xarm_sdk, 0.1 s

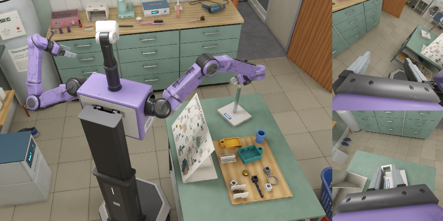R 541 -507 290, 41 57 -71, 81 -58 0, 25. L 316 452 419, 61 -50 -62, -57 -82 10, 94. Base. Camera -881 -658 1419, 65 28 -70, 36 -93 -3
right.set_servo_cartesian([541.2, -506.5, 290.4, -179.7, -44.8, 54.0])
right.set_gripper_position(227)
left.set_servo_cartesian([316.1, 452.5, 418.7, 170.7, -51.4, -27.4])
left.set_gripper_position(850)
base.move(0.0, 0.0, 0.0)

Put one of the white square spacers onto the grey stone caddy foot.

right.set_servo_cartesian([557.6, -503.3, 292.2, -180.3, -45.0, 53.2])
right.set_gripper_position(0)
left.set_servo_cartesian([315.8, 452.2, 418.9, 170.7, -51.4, -27.4])
base.move(0.1, 0.0, 0.0)
